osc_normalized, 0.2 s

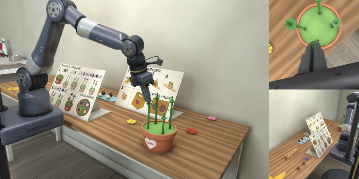R 273 -536 218, 29 -15 -95, -47 -88 0, 5. Base. Camera -376 -988 475, 75 60 -27, 63 -77 2

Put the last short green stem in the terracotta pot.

[0.000, 0.003, -0.088, 0.000, 0.000, 0.000, 0.99, 0.000, 0.000, 0.000]
